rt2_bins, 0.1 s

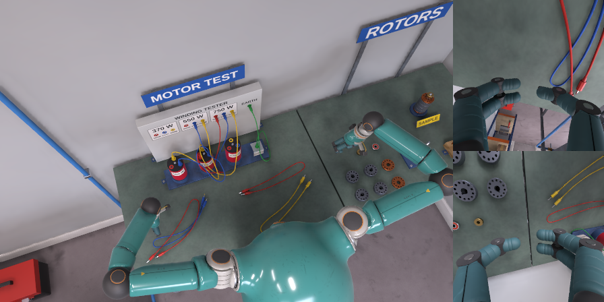R 394 -379 193, 9 20 -98, 1 98 20, 23, tips 0 -20 129, 12 19 131, -12 19 130. L 373 469 62, 3 22 -97, -97 -23 -8, 22, tips 0 20 129, 12 -19 131, -12 -19 130. Base. Camera -96 203 1548, 42 -8 -90, -30 -95 -5

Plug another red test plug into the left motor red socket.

0 128 128 128 128 128 128 209 128 128 128 128 128 128 128 128 128 128 128 128 128 128 128 209 128 128 128 128 128 128 128 128 128 118 128 128
